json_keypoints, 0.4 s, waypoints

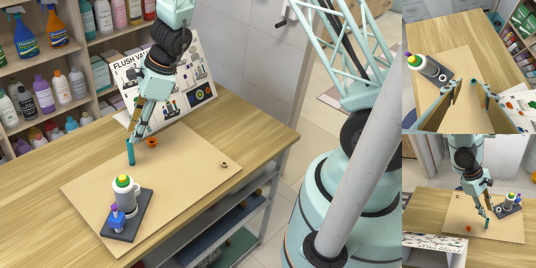R 637 231 177, 16 33 -93, 88 -47 -1, 46. Camera -122 676 946, 53 -52 -67, -68 -74 3
{"arm": {"points": [617.6, 190.9, 288.7, 608.0, 246.5, 177.7, 666.4, 215.5, 176.8]}}

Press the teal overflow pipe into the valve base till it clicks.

{"arm": {"points": [631.0, 185.5, 275.0, 624.5, 240.5, 163.6, 681.9, 207.6, 163.6]}}
